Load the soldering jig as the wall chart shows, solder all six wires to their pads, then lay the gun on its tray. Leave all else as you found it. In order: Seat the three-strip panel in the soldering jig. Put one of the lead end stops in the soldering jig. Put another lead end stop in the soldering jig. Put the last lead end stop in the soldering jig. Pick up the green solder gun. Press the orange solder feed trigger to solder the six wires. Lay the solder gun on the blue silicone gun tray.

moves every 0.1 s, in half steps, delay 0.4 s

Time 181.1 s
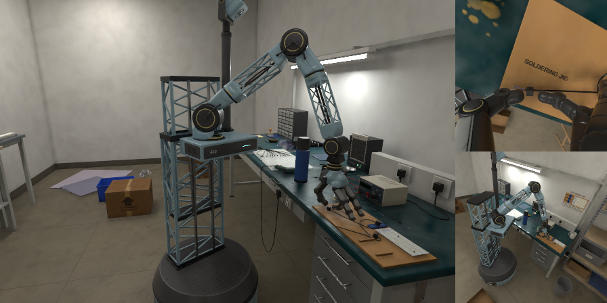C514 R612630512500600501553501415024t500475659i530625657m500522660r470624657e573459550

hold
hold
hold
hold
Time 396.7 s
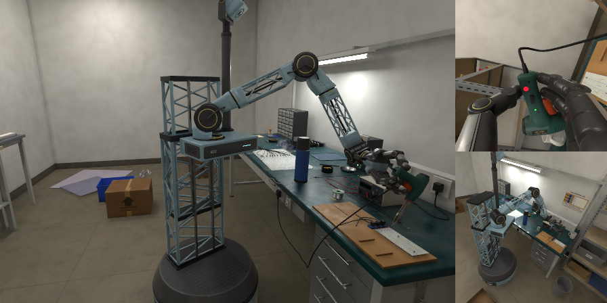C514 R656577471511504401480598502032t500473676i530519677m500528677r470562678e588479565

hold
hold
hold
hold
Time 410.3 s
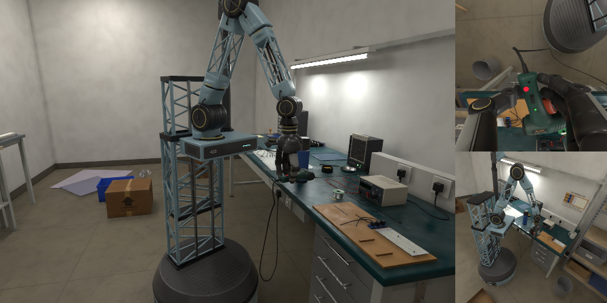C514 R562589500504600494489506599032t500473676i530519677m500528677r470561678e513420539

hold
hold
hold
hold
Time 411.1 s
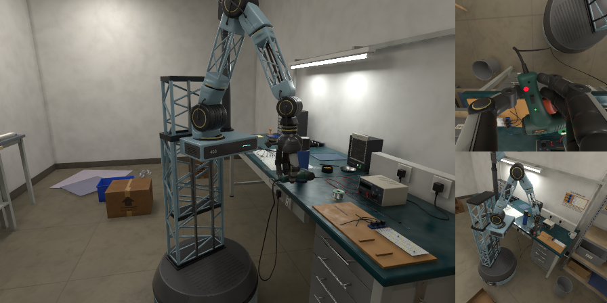C514 R562589500504600494489506599032t500473676i530519677m500528677r470561678e513420539

hold
hold
hold
hold
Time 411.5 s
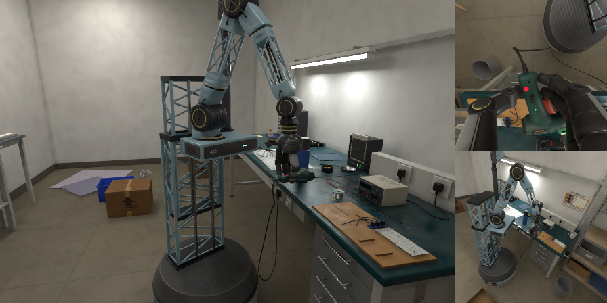C514 R562589500504600494489506599032t500473676i530519677m500528677r470561678e513420539

hold
hold
hold
hold
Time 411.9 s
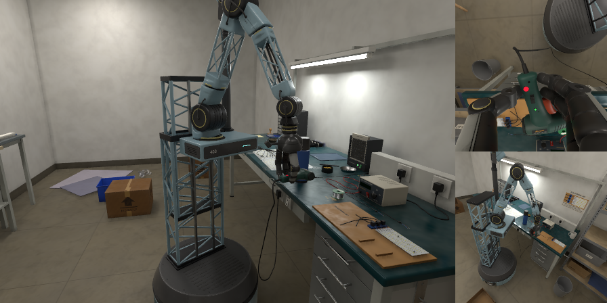C514 R562589500504600494489506599032t500473676i530519677m500528677r470561678e513420539

hold
hold
hold
hold
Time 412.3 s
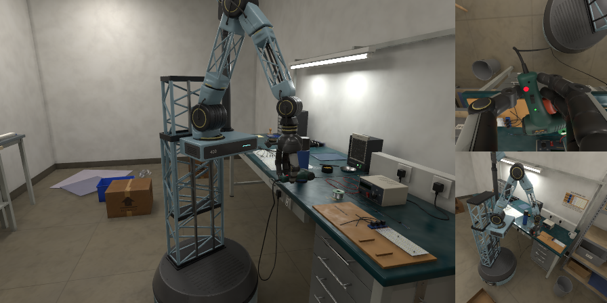C514 R562589500504600494489506599032t500473676i530519677m500528677r470561678e513420539

hold
B499500496
B496500489
B493500481
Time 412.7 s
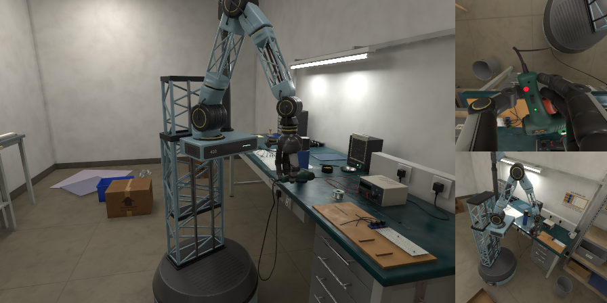C514 R562589500504600494489506599032t500473676i530519677m500528677r470561678e513420539

B490500472
R497498499 B488500464
B485501456
B482501449
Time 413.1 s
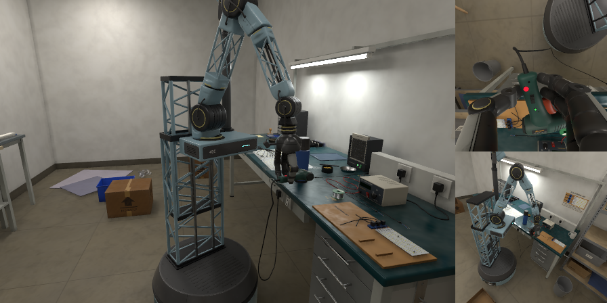C514 R559589498503600494492506599032t500473676i530519677m500528677r470561678e511420539

B480501443
R500500500 B478501438
R499500498 B477501433
B475502428
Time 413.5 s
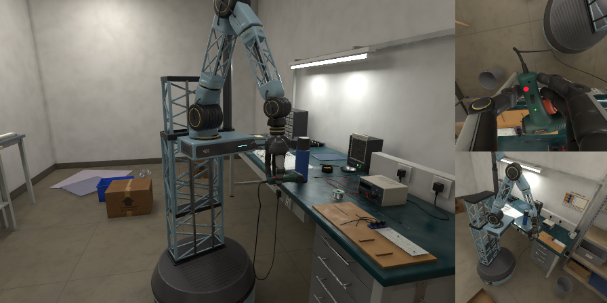C514 R544589492503600494504506600032t500473676i530519677m500528677r470561678e501420539

B474502424
B473502424
B472502423
B472502421
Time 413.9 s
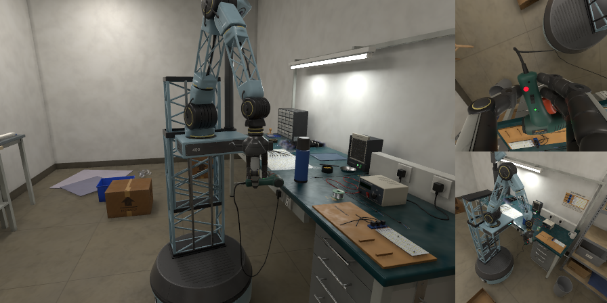C514 R519589487501600493524506597032t500473676i530519677m500528677r470561678e487420541

B473502421
B473502423
B474502426
B475502429
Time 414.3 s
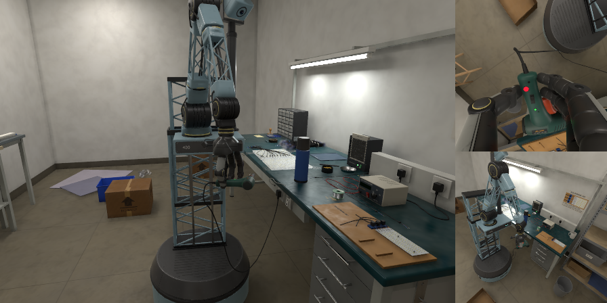C514 R490589488500600493546506589032t500473676i530519677m500528677r470561678e471420547

B476502433
B478502438
B481501444
B483501451
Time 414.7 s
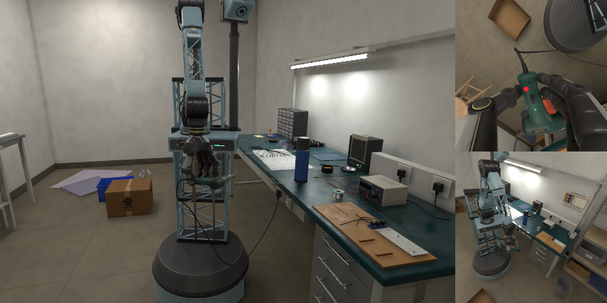C514 R463589494499600493564506576032t500473676i530519677m500528677r470561678e458420557

B485501457
R502498501 B487501464
B490501472
B493501480
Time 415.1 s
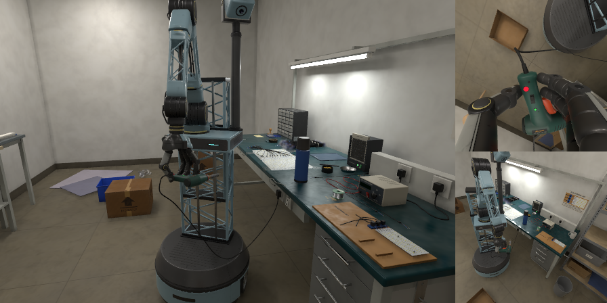C514 R444589503497600494576506564032t500473676i530519677m500528677r470561678e449420566

B497501489
R502498500 B499501498
B498501506
B495501514
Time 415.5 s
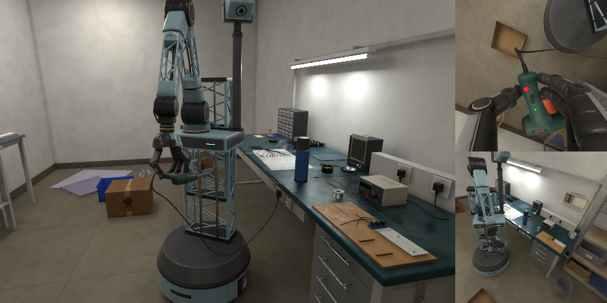C514 R435589509497600494582506557032t500473676i530519677m500528677r470561678e446420571

B492500524
B490500534
R502500499 B487500542
B485500549
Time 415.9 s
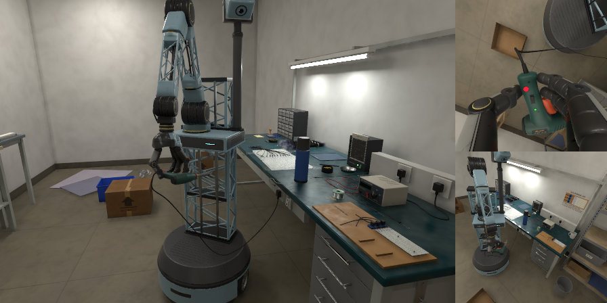C514 R438589510497600494581506559032t500473676i530519677m500528677r470561678e447420572

R502498501 B482500556
B480499563
B478499569
B477499574
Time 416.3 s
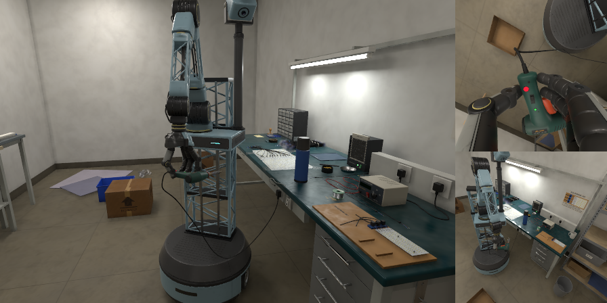C514 R453589513498600494574506567032t500473676i530519677m500528677r470561678e456420576

B476499578
B475498582
R502498501 B474498584
B474498584
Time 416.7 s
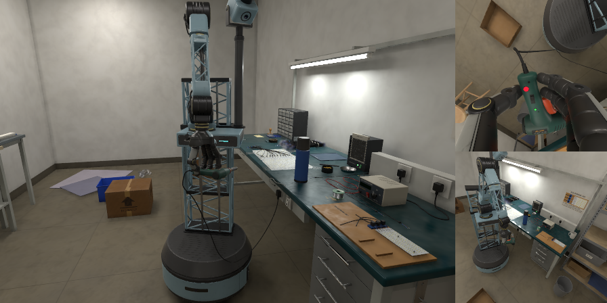C514 R478589522499600493560506580032t500473676i530519677m500528677r470561678e469420584

B474498584
B474498583
B475498580
B476498577
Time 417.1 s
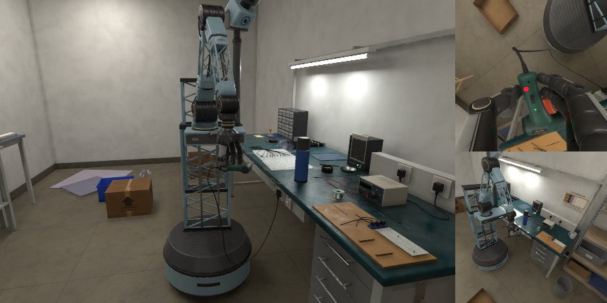C514 R506589539500600493540506591032t500473676i530519677m500528677r470561678e483420598

B477498573
B478498568
B480498561
R497500499 B482498554
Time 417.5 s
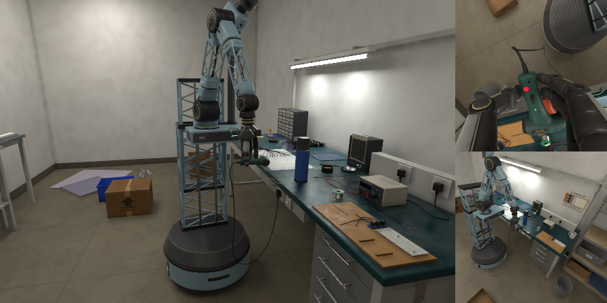C514 R529589562502600493518506598032t500473676i530519677m500528677r470561678e493420614

B485499546
B487499538
R499498498 B490499530
B493499521
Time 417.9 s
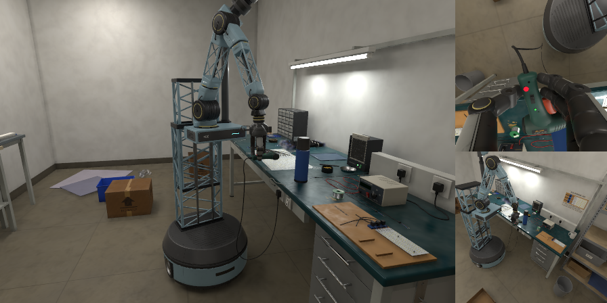C514 R543589584503600494500506600032t500473676i530519677m500528677r470561678e498420628

B496499512
R499500496
hold
hold
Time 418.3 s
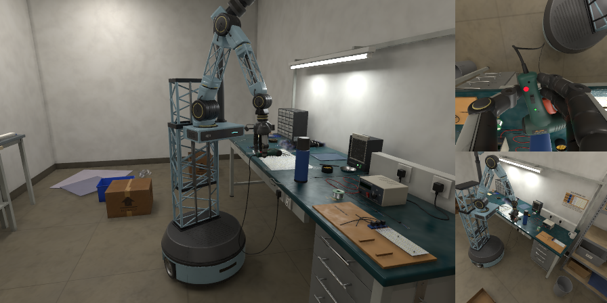C514 R548589596504600494490506599032t500473676i530519677m500528677r470561678e499420636

hold
B500500500
hold
hold
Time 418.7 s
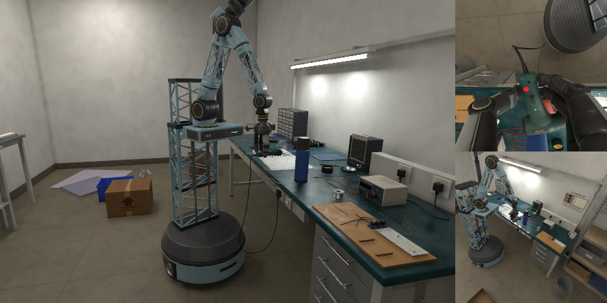C514 R548589597504600494490506599032t500473676i530519677m500528677r470561678e499420637

hold
hold
hold
hold
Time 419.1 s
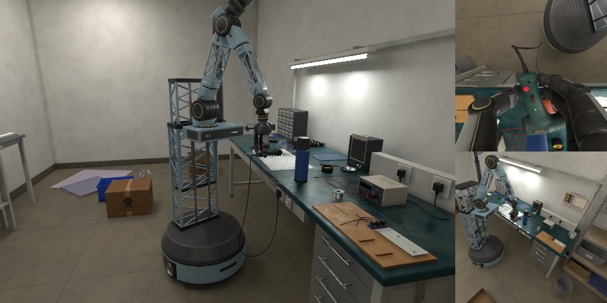C514 R548589597504600494490506599032t500473676i530519677m500528677r470561678e499420637

hold
hold
hold
hold
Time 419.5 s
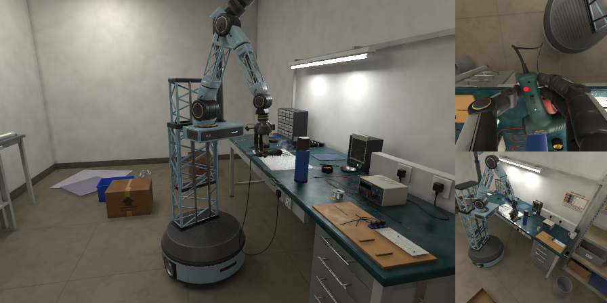C514 R548589597504600494490506599032t500473676i530519677m500528677r470561678e499420637

hold
hold
hold
hold
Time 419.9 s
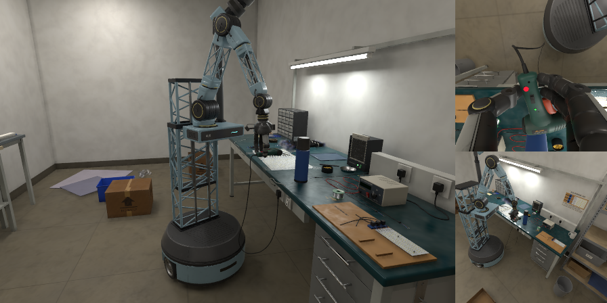C514 R548589597504600494490506599032t500473676i530519677m500528677r470561678e499420637

hold
hold
hold
hold
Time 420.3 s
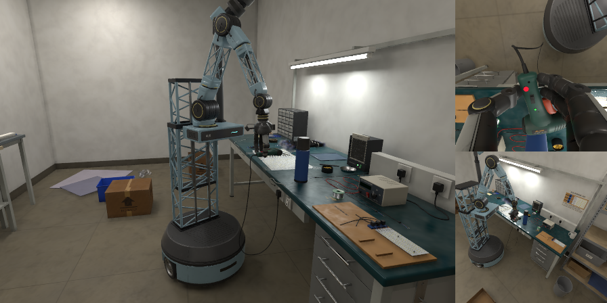C514 R548589597504600494490506599032t500473676i530519677m500528677r470561678e499420637

hold
hold
hold
hold
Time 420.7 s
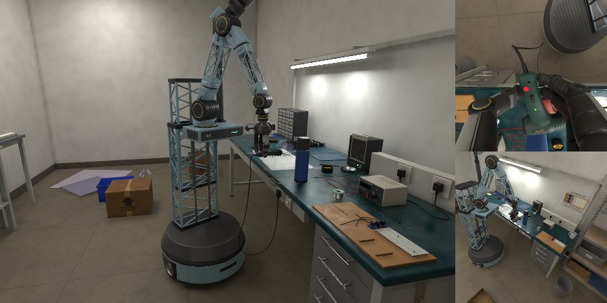C514 R548589597504600494490506599032t500473676i530519677m500528677r470561678e499420637

hold
hold
hold
hold
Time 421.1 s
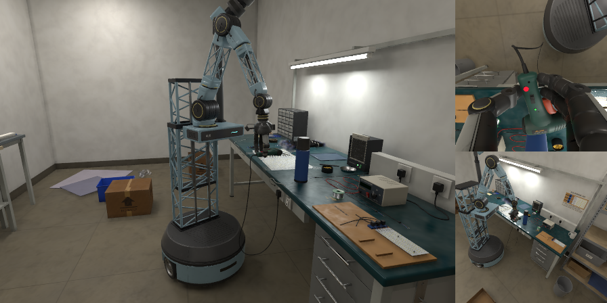C514 R548589597504600494490506599032t500473676i530519677m500528677r470561678e499420637

hold
hold
hold
R499498517
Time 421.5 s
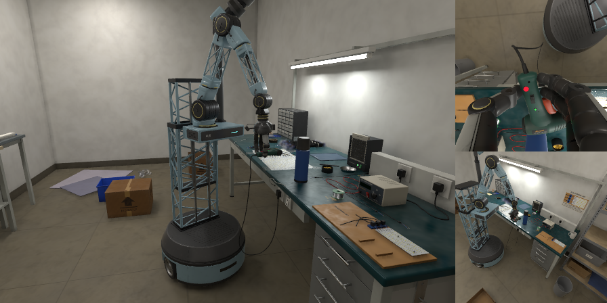C514 R548589597504600494490506599032t500473676i530519677m500528677r470561678e499420637

R499496538
R499492567
R500490590
R507488611e479486548
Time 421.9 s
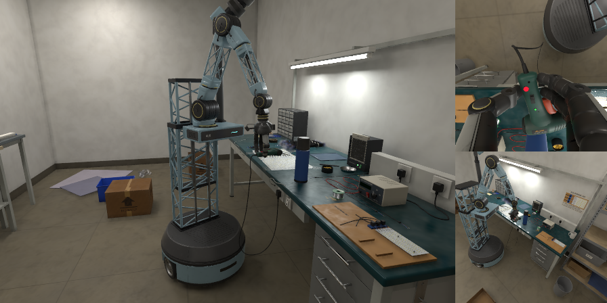C514 R548589598504600494490506599032t500473676i530519677m500528677r470561678e499420637

R513486624e478486544
R518488628e484490536
R526488626502502499500e493494533
R532490620504508499500e502500535
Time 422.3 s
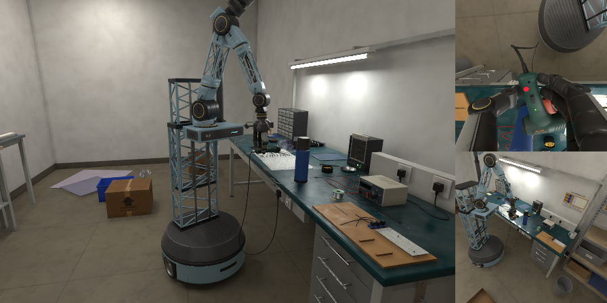C514 R549587616504600494490507599032t500473676i530519677m500528677r470561678e496417646

R536490612504514501500e512502532
R541492607504520501500
R548492604504526499500
R555492605504530499500
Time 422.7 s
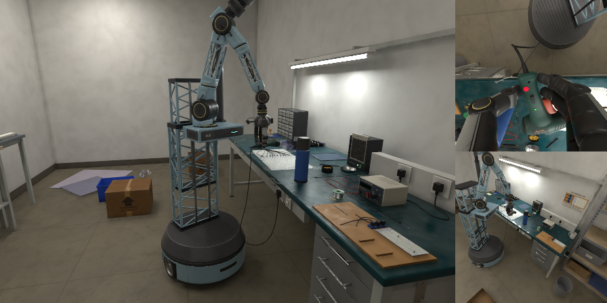C514 R554585642504600493492507599032t500473676i530519677m500528677r470561678e495415655

R562494607502536501500
R571496608502540501500
R579496610502544499500
R586496610504548499500
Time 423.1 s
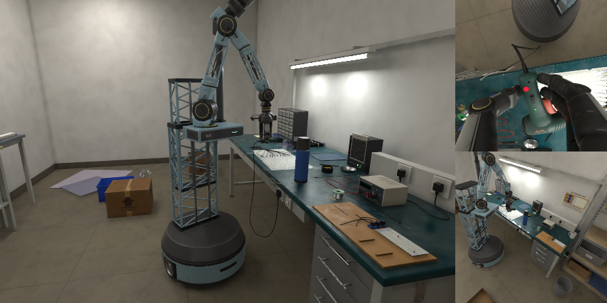C514 R564583665503600493511507599032t500473676i530519677m500528677r470561678e500417662

R593500606504552499500
R597502600502554499500
R600504595501554498500
R605506591501554498500e569548563
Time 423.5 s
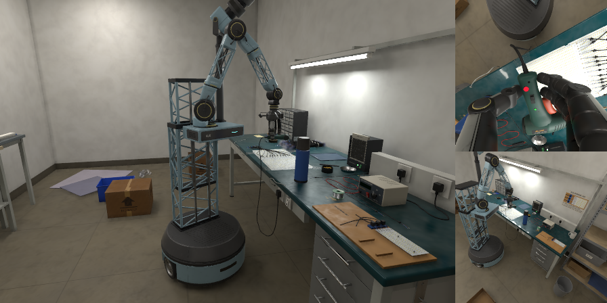C514 R581582688500600493542507590032t500473676i530519677m500528677r470561678e514422670

R608508586501554498500
R611512583501554498500
R612516579501552498500
R615518576501550498500
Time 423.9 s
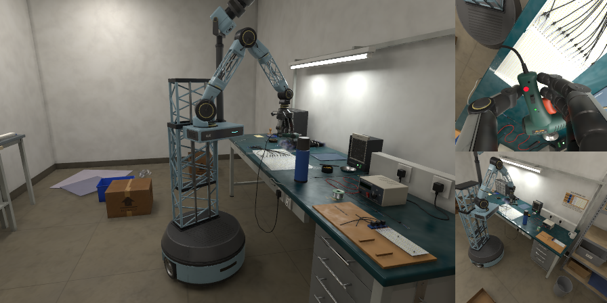C514 R602583708496600493575507566032t500473676i530519677m500528677r470561678e530432682

R616524571501546498500
R614528566501542496500
R608532559501538496500
R602534553501532496500
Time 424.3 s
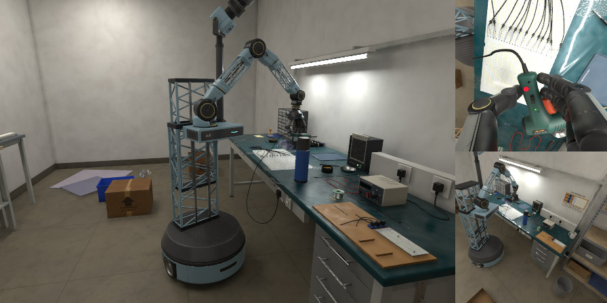C514 R627587726494600495594508532032t500473676i530519677m500528677r470561678e546447695

R596540546503526495500
R587544538503520497500
R579548532501514498500
R571552528501508496500
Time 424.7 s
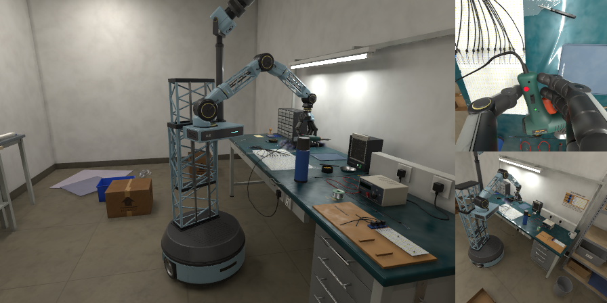C514 R650593739493600496600507504032t500473676i530519677m500528677r470561678e561468705

R561556523
R546552515
R530546508
R518536505
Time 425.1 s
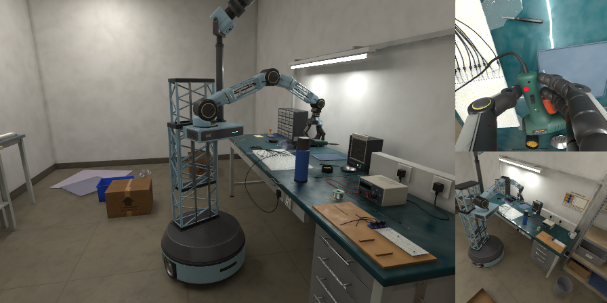C514 R667604747493600498599507493032t500473676i530519677m500528677r470561678e572492710

R511530503499500498500
R507522502
R502512501
hold
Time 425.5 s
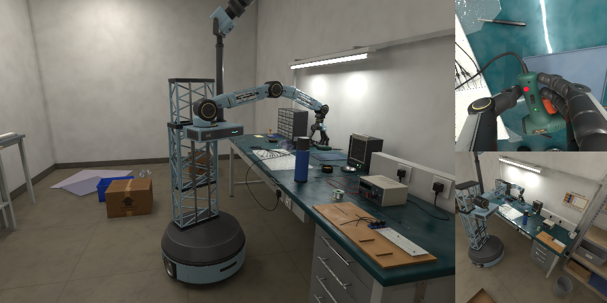C514 R675614749493600498600506493032t500473676i530519677m500528677r470561678e577508712

hold
hold
hold
hold
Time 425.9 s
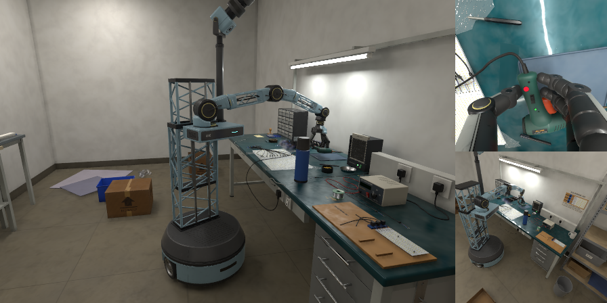C514 R676617750493600498600506493032t500473676i530519677m500528677r470561678e578512712

hold
hold
hold
hold
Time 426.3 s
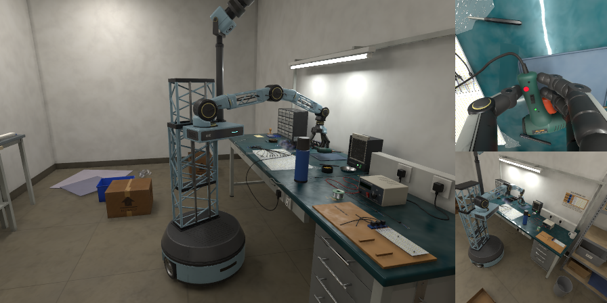C514 R676617750494600498600506493032t500473676i530519677m500528677r470561678e577512712

hold
hold
hold
hold
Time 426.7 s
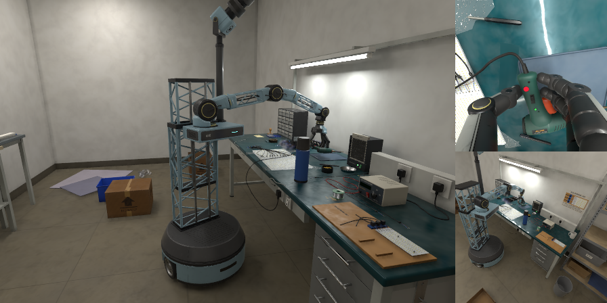C514 R676617750494600498600506493032t500473676i530519677m500528677r470561678e577512712

hold
hold
hold
hold
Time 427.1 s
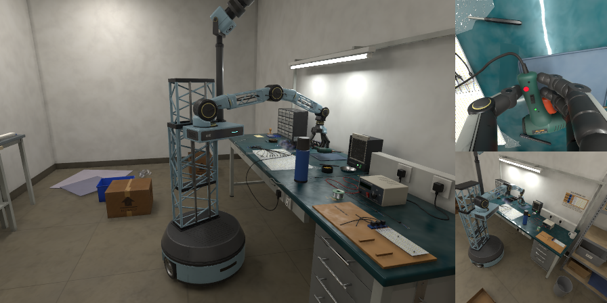C514 R676617750494600498600506493032t500473676i530519677m500528677r470561678e577512712

hold
hold
hold
hold
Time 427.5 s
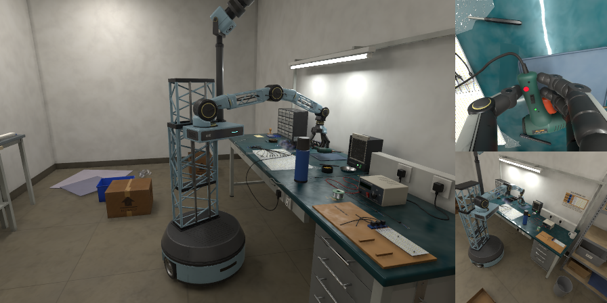C514 R676617750494600498600506493032t500473676i530519677m500528677r470561678e577512712

hold
hold
hold
hold
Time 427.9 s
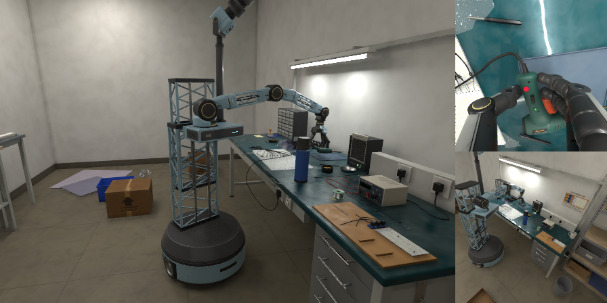C514 R676617750494600498600506493032t500473676i530519677m500528677r470561678e577512712

hold
hold
hold
hold
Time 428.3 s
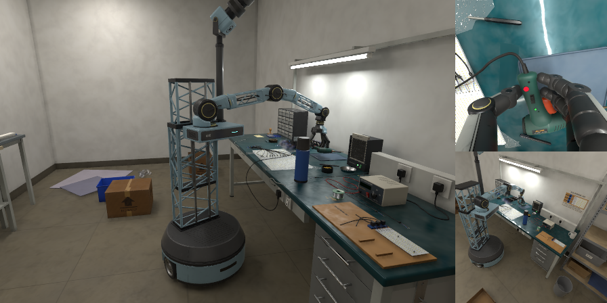C514 R676617750494600498600506493032t500473676i530519677m500528677r470561678e577512712

hold
hold
hold
hold
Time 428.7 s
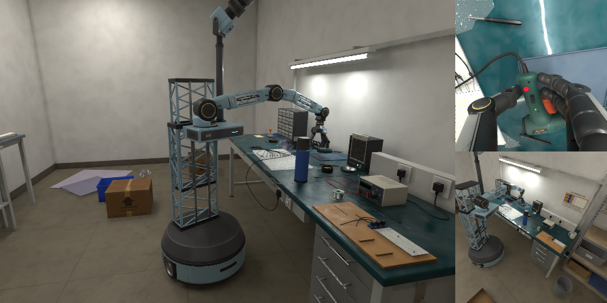C514 R676617750494600498600506493032t500473676i530519677m500528677r470561678e577512712

hold
hold
hold
hold
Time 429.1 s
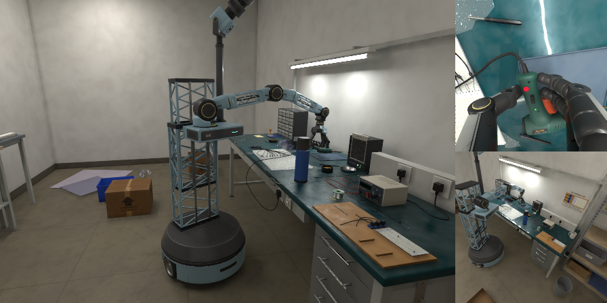C514 R676617750494600498600506493032t500473676i530519677m500528677r470561678e577512712

hold
hold
hold
R503508497499502498500
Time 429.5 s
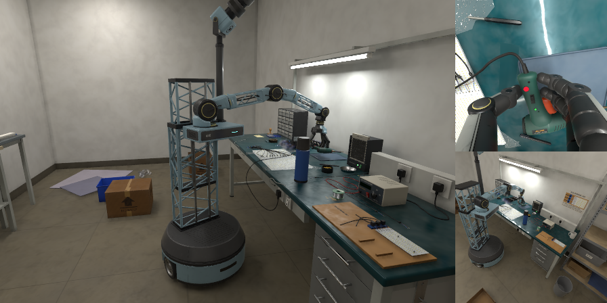C514 R676617750494600498600506493032t500473676i530519677m500528677r470561678e577512712

R505518496
R506530494
R505532496
R503528497498502499500
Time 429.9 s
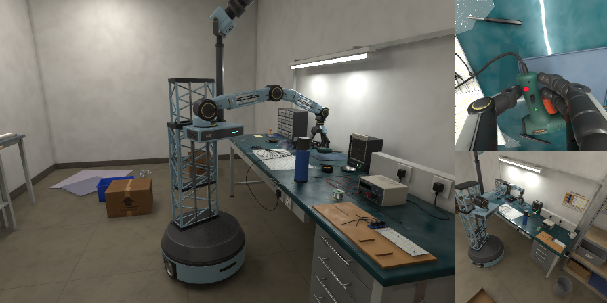C514 R676618749494600498600506492032t500473676i530519677m500528677r470561678e578512712

R502520499
R500512500499500498500
R500502500
hold
